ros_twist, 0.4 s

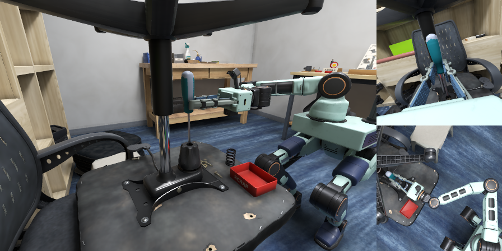R 701 -35 781, 100 3 2, 3 -100 1, 21. Base. Camera 942 390 886, -45 -83 -33, -88 47 0

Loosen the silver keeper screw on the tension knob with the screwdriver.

twist: {linear: {x: 0.003, y: 0.006, z: 0.006}, angular: {x: 0.02, y: 0.02, z: -1.04}}
gripper: {position: 0.000}
cmd_vel: {linear: {x: 0.000, y: 0.000}, angular: {z: 0.000}}
